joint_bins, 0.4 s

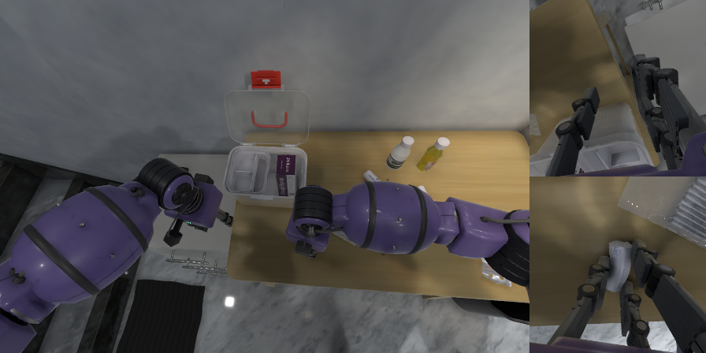R joints 101 22 -70 88 -109 91 102, 507 164 27, -1 1 -100, -27 -96 0, 19. L joints 89 104 -70 110 98 -66 18, 531 393 121, 9 -5 -99, 19 98 -4, 49. Torso joints 361. Camera 337 186 723, 46 14 -88, 8 -99 -11

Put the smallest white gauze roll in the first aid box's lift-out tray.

130 130 129 132 128 130 131 79 128 128 128 128 128 128 128 98 128
